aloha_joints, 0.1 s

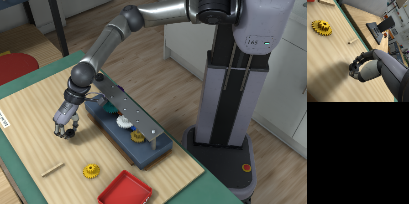R joints 150 108 30 82 -121 -52 27, 410 -587 907, 0 1 -100, 79 -61 -1, 21, tips 12 23 104, 20 56 105, 4 57 105, -8 36 46. Torso joints 815. Base. Camera 1004 -263 1730, -67 -6 -74, -10 99 1
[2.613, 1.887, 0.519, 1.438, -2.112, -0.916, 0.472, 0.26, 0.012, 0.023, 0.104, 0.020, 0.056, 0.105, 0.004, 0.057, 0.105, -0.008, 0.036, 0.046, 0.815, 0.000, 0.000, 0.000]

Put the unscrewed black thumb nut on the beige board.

[2.617, 1.834, 0.405, 1.382, -2.145, -0.842, 0.635, 0.08, 0.014, 0.049, 0.093, 0.018, 0.043, 0.101, 0.004, 0.044, 0.100, -0.008, 0.036, 0.046, 0.816, 0.000, 0.000, 0.000]
